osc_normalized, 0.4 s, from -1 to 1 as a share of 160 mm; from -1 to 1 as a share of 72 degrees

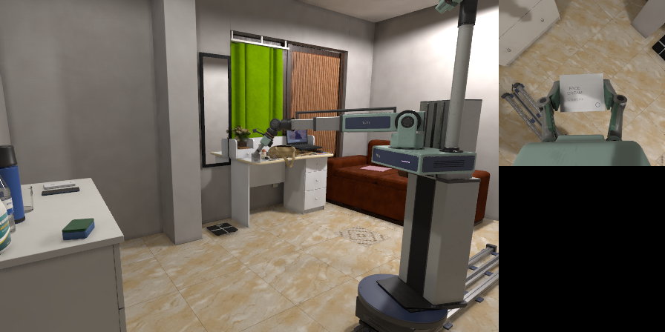R 713 -493 968, 55 -17 -82, -31 -95 -1, 65. Base. Camera 1076 1285 1212, -18 -97 -17, -98 18 0

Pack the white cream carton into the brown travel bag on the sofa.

[0.000, 0.000, 0.000, 0.000, 0.000, 0.000, -0.30, -0.737, -0.309, -0.070]
